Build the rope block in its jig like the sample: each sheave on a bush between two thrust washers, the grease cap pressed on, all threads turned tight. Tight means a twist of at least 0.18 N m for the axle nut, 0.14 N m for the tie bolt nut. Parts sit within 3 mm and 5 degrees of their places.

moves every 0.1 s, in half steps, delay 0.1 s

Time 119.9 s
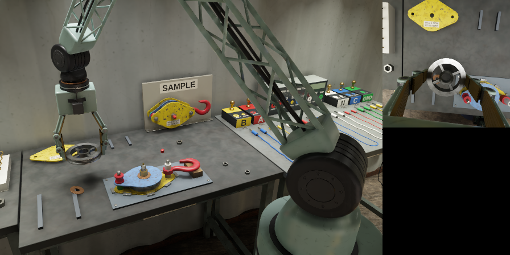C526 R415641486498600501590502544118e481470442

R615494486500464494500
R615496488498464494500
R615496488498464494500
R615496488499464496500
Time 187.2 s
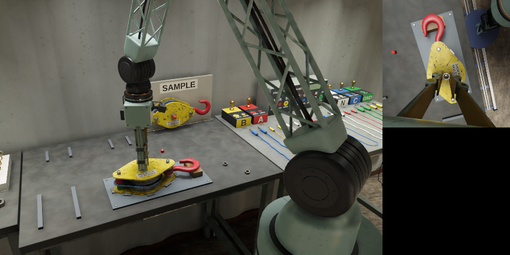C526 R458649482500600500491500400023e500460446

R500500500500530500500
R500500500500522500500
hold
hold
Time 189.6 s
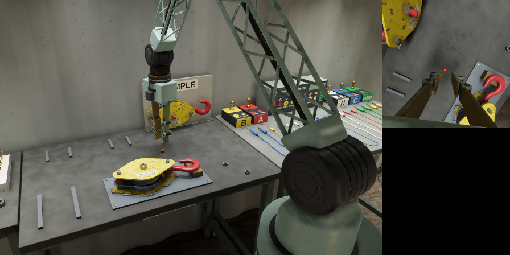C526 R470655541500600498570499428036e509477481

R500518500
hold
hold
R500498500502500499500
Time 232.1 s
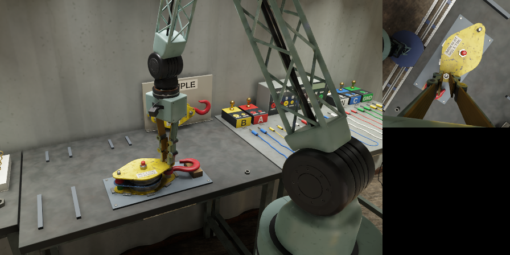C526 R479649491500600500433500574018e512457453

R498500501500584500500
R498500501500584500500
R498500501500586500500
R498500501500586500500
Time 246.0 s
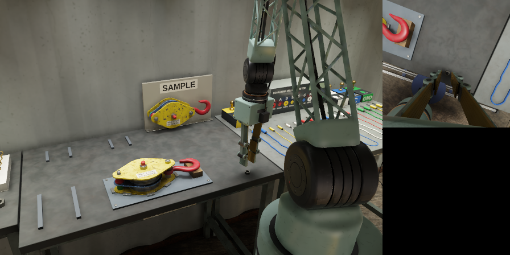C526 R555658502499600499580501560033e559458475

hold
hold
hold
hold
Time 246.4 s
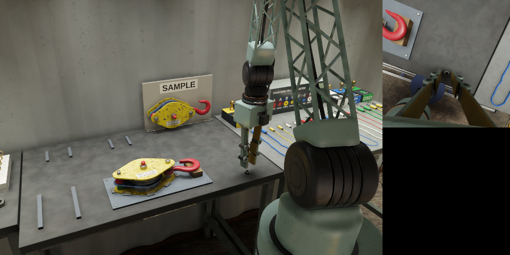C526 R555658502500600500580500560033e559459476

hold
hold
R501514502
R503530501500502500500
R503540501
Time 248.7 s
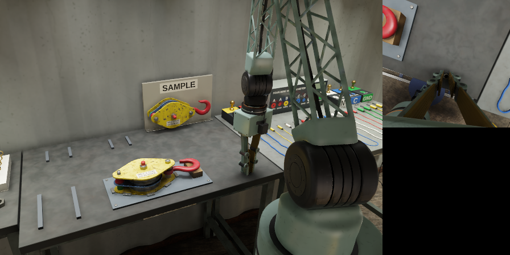C526 R556665502500600500580500559018e558464482

R500406500
R495396498500498500500
R484400497498496501500
R463424493498480501500
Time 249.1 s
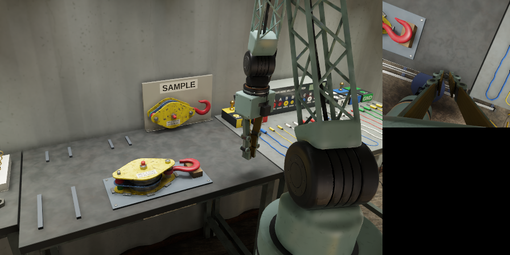C526 R554642502500600501579500561018e560449460

R441452486497452499500
R423480482500430500500
R409494479498422501500
R402500478499420503500
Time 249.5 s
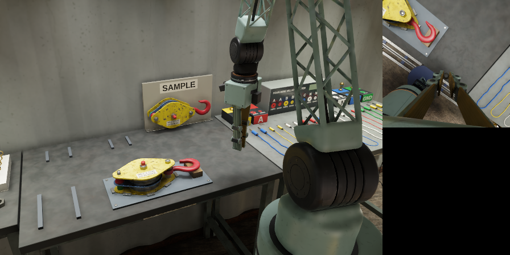C526 R540638498502600501547499588018e552446451

R399502476497420503500
R401502476498420505500
R401500476498420505500
R400500474498422505500
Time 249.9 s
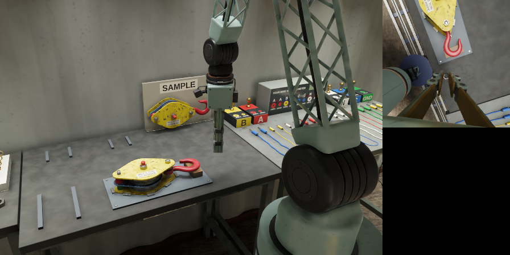C526 R520638493502600501492499600018e539446448

R400502474498422505500
R401502476496420506500
R401502476495420504500
R400502474497422503500
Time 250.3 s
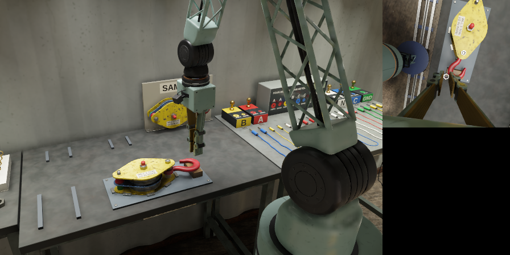C526 R497638487502600500434501575018e528448444

R398502474498422505500
R401502476498420505500
R401502476498420505500
R400502474497422503500
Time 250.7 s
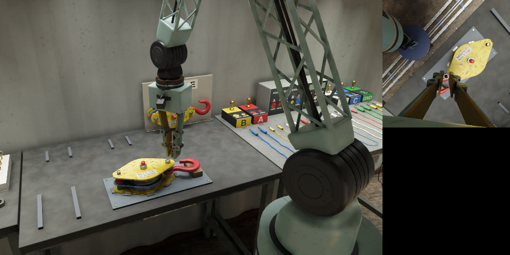C526 R477638482502600501404502528018e517450441

R399500476497422503500
R399502476498420505500
R401502476498420505500
R400502474498422505500
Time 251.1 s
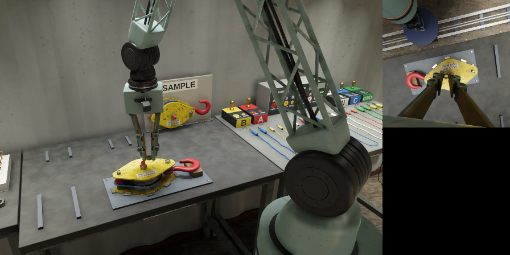C526 R459638478502600501402502479018e506453437

R398502474497422503500
R409508479497430503500
R427516483499442503500
R453522488500462504500
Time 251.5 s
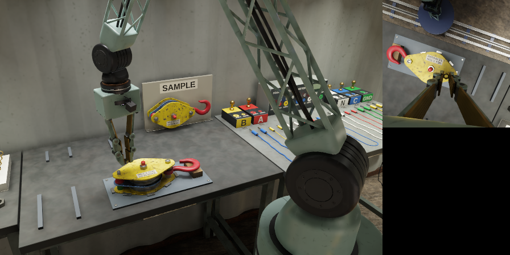C526 R441639473502600500424502435018e495458435

R478528493500482504500
R494524500
hold
hold
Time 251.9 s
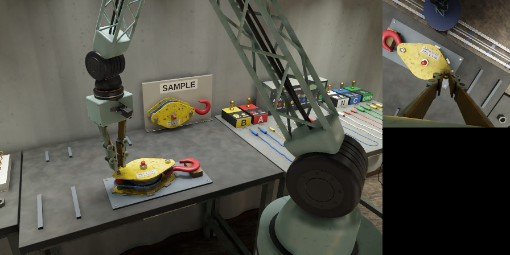C526 R438643473500600500429500429018e492460436

hold
hold
hold
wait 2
R501510497
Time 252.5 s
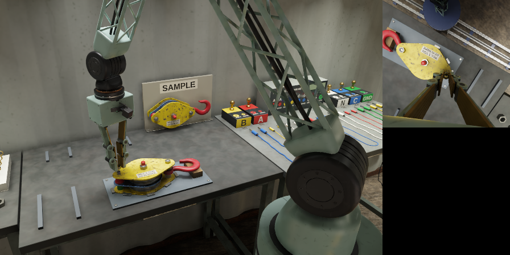C526 R438643473500600500429500429018e492460436

R501518497
R500522500
R500516500500506500500
R500508500501534502500
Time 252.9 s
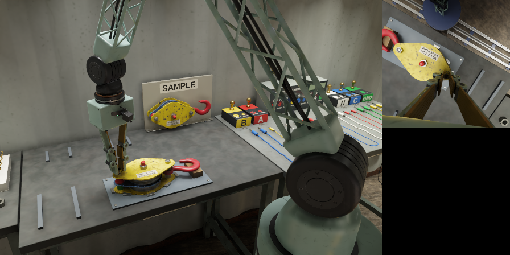C526 R438647472500600500427500432018e490462438

R500502500501566502500
R498502501500582500500
R498502501500586500500
R498502501500586500500
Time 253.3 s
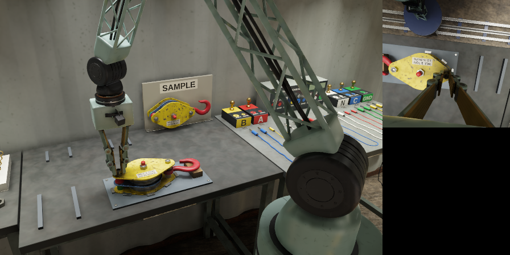C526 R438647472500600500403500476018e490462438

R498502501500588500500
R498502501500586500500
R498502501501586502500
R498502501501586502500
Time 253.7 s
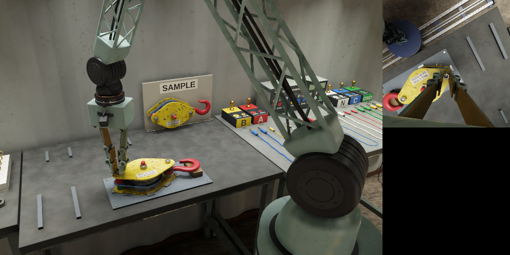C526 R438647472500600500407500538018e490462438

R498502501500586500500
R498502501500586500500
R498502501501586502500
R498502501501586502500
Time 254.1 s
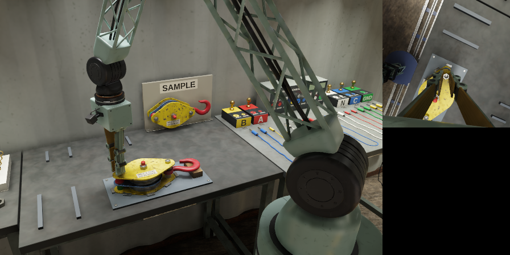C526 R438647472500600500447500585018e489462438

R499502503500586500500
R499502503500586500500
R499502503500586500500
R498502501500586500500
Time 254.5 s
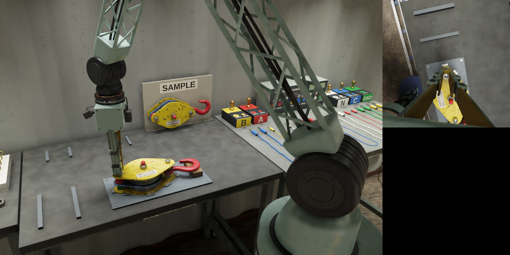C526 R438647473500600500515500599018e489462438

R500502500500586500500
R501502502501586502500
R501502502500586500500
R501502502500586500500
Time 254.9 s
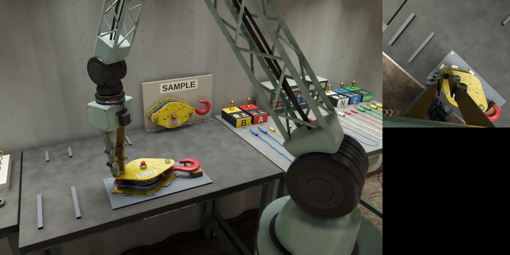C526 R438647473500600500564500577018e490462438

R500502500500586500500
R500502500500586500500
R500502500502586499500
R501502502500586500500
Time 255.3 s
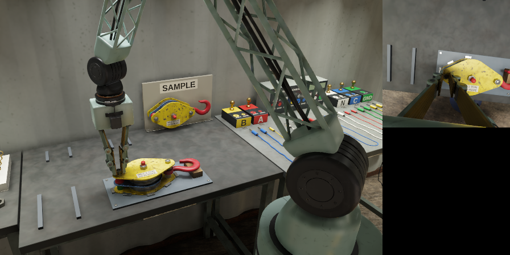C526 R438647473500600500597500525018e490462438

R500502500500586500500
R500502500500586500500
R500502500502586499500
R500502500500586500500
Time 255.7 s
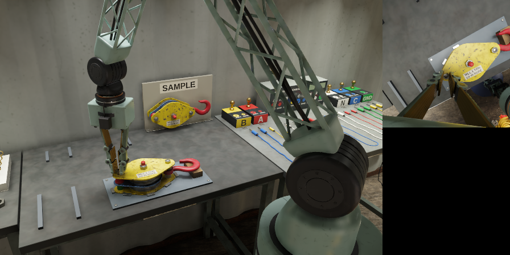C526 R438647473500600500593500463018e489462438

R500502500500586500500
R500502500500586500500
R500502500500586500500
R500502500501586502500
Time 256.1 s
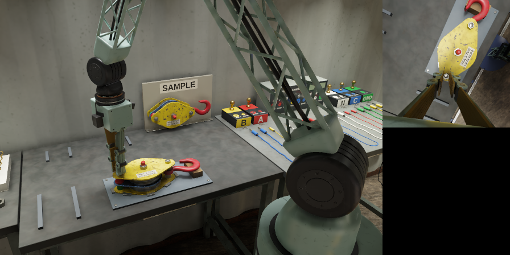C526 R438647473500600500554500416018e489462438

R500502500501586502500
R500502500500586500500
R500502500500586500500
R500502500500586500500
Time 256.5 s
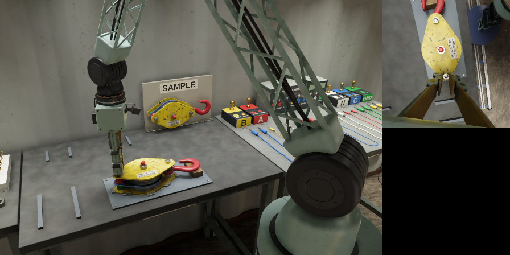C526 R438648473501600500494500400018e489462438

R500502500501576502500
R500502500500544500500
R500502500500514500500
hold
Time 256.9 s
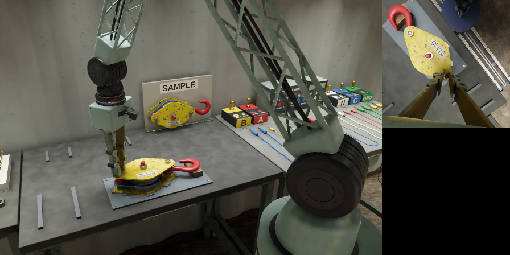C526 R438648472500600500460500408018e490462438

hold
R500502500500500500511
hold
hold
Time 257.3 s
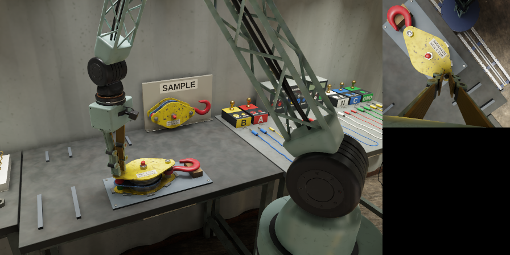C526 R438648472500600500460500409027e489462438

hold
R500500500500488500500
R500500500500458500500
R500500500500430500500
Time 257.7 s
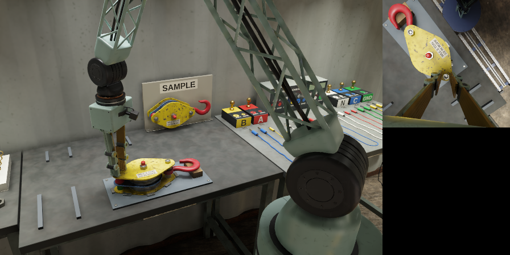C526 R438648473500600500471500404029e489463438

R500500500500416500500
R499500503500414500500
R499500503500414500500
R500500500500414500500
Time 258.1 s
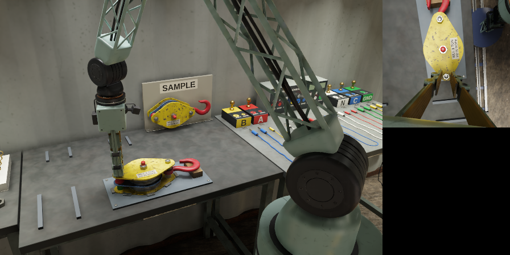C526 R438648473500600500532500405029e489463438

R500500500500414500500
R500500500500414500500
R500500500500414500500
R500500500500414500500
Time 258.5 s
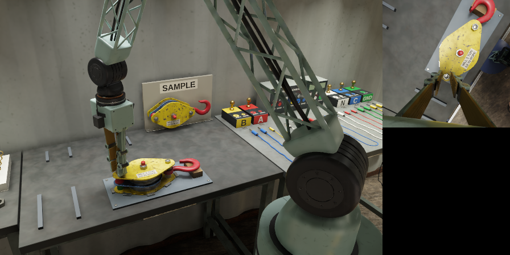C526 R438648473500600500586500449029e489463438

R500500500500416500500
R500500500500416500500
R500500500500414500500
R498500501500414500500
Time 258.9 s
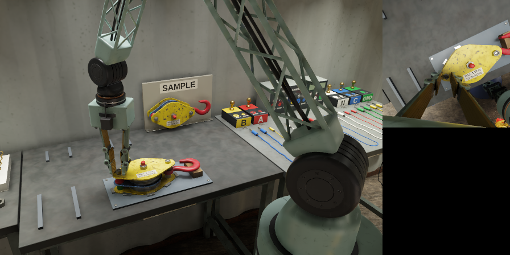C526 R438648473500600500600500500029e490462438

R498500501500414500500
R500500500500414500500
R502500499500414500500
R500500500500416500500
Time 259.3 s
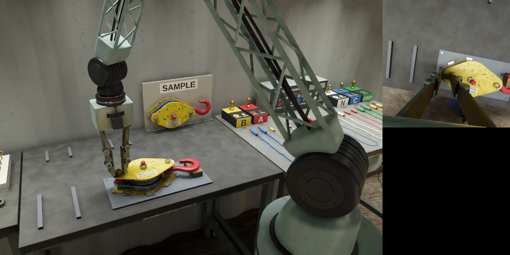C526 R438648473500600500581500559029e490463439

R499500498500416500500
R500500500502414499500
R500500500502414499500
R500500500500414500500
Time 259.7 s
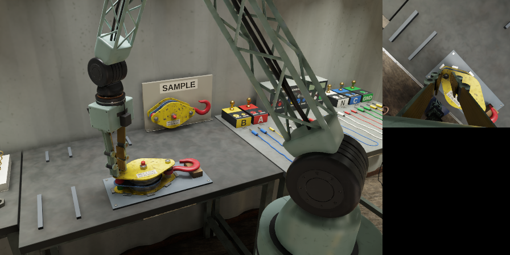C526 R438648473500600500531500595029e489462438

R500500500500414500500
R500500500500414500500
R499500498500416500500
R500500500500416500500
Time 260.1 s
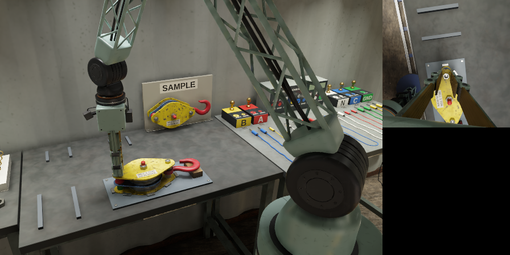C526 R438648473500600500463500593029e489463438

R502500499500414500500
R500500500500414500500
R500500500500414500500
R500500500500414500500
